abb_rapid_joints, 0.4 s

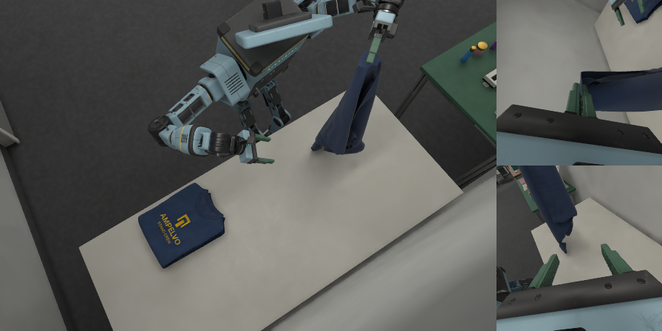R joints -38 92 86 113 127 -66 -27, 430 -339 444, 46 67 -58, 83 -56 0, 80. L joints 150 14 -70 52 -62 70 -96, 521 -15 766, 43 -80 -41, -19 37 -91, 3. Torso joints 464. Base. Camera 804 -687 1623, -30 20 -93, 66 75 -5
T_ROB_R: MoveAbsJ [-38.0,92.0,86.3,113.3,127.5,-66.4,-26.8], vmax, fine, tool0;
T_ROB_R: g_MoveTo 79.7;
T_ROB_L: MoveAbsJ [150.2,13.8,-70.0,51.6,-62.0,70.2,-95.8], vmax, fine, tool0;
T_ROB_L: g_MoveTo 2.7;
Set_torso [463.6];
Set_base [0.0,0.0,0.0];

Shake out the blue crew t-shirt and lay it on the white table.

T_ROB_R: MoveAbsJ [-38.0,92.0,86.2,113.3,127.4,-66.3,-26.8], vmax, fine, tool0;
T_ROB_L: MoveAbsJ [152.8,14.5,-75.0,55.5,-68.2,66.3,-85.4], vmax, fine, tool0;
T_ROB_L: g_MoveTo 0.0;
